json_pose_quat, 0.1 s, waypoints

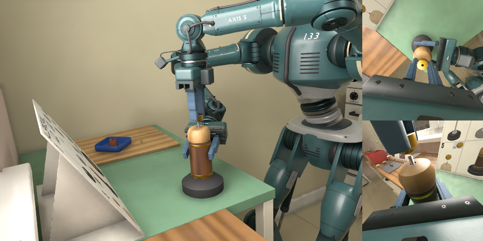R 560 54 958, 75 61 -26, 63 -78 -1, 56. L 547 42 1058, 0 -1 -100, -88 -47 0, 26. Base. Camera 966 655 1247, -50 -83 -26, -84 53 -9
{"right": {"position": [0.560, 0.054, 0.958], "rotation": [0.207, -0.750, -0.264, -0.571], "gripper": 0.056}, "left": {"position": [0.547, 0.042, 1.058], "rotation": [0.004, 0.857, -0.515, 0.002], "gripper": 0.026}, "base": [0.000, 0.000, 0.000]}

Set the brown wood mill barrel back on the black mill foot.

{"right": {"position": [0.560, 0.053, 0.956], "rotation": [0.206, -0.750, -0.265, -0.570], "gripper": 0.040}, "left": {"position": [0.547, 0.042, 1.054], "rotation": [0.004, 0.854, -0.520, 0.000], "gripper": 0.012}}
